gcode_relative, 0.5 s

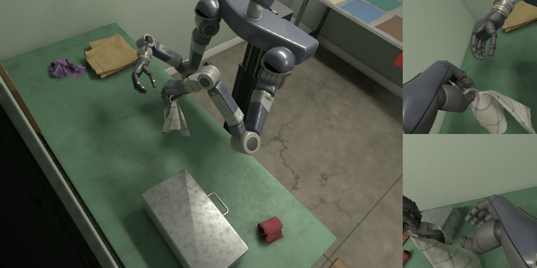R 455 -144 1102, 0 92 -38, 100 0 0, 30, tips 15 24 125, 21 70 125, 4 69 125, -12 70 122, -28 72 109. L 435 1 1143, 7 -13 -99, -52 84 -14, 0, tips 15 -48 121, 21 -59 126, 5 -57 125, -13 -53 122, -27 -54 109. Base. Camera 936 664 2041, -43 -40 -80, -77 63 10

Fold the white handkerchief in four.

T1 G91 G1 X0.0 Y0.0 Z0.0 A0.0 B0.0 C0.0 S29.8
T2 G91 G1 X0.4 Y-2.1 Z-0.5 A0.2 B-0.2 C-5.7 S0.0
